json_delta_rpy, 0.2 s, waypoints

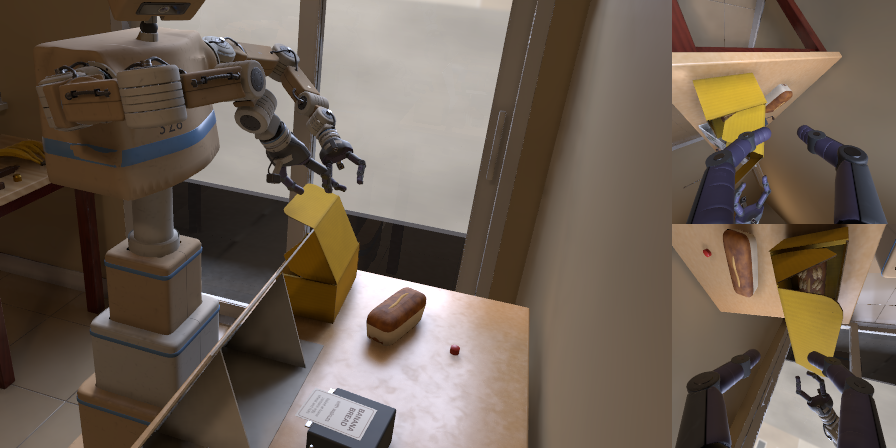R 435 -51 1148, 36 51 -78, -93 19 -30, 55, tips 0 -36 146, 0 36 147. L 441 256 1054, 61 -66 -45, 79 45 41, 30, tips 0 24 146, 0 -23 147. Base. Camera 798 -1189 1628, -23 87 -42, 95 30 8

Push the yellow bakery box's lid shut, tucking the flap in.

{"right": {"position": {"x": 6.1, "y": 36.6, "z": -5.6}, "rotation": {"roll": -5.0, "pitch": -2.5, "yaw": 8.4}, "grip": 0.44, "thumb": {"thumb_x": 0.0, "thumb_y": -0.1, "thumb_z": 0.0}, "index": {"index_x": 0.0, "index_y": -0.2, "index_z": 0.0}}, "left": {"position": {"x": 1.6, "y": 2.5, "z": -0.1}, "rotation": {"roll": 0.8, "pitch": -0.7, "yaw": -0.6}, "thumb": {"thumb_x": 0.0, "thumb_y": 0.1, "thumb_z": 0.3}, "index": {"index_x": 0.0, "index_y": -0.6, "index_z": -0.1}}, "base": {"forward": 0.1, "left": -0.4, "turn_left": 0.1}}
